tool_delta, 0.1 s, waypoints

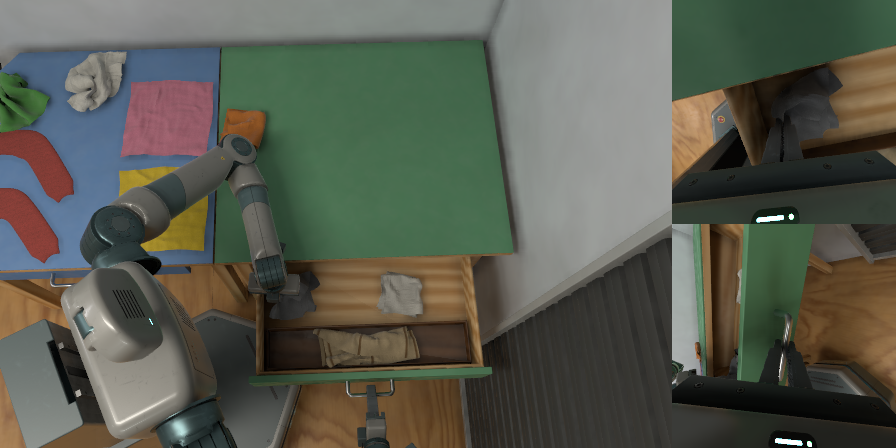R 105 1629 106, -3 61 79, 3 79 -61, 12. L -152 1624 366, -2 100 0, 100 2 -5, 2. Base. Camera 2357, 1 94 34, 100 -1 0

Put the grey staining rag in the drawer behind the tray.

R500501500500500501494 L500498515506500500501 B500500499
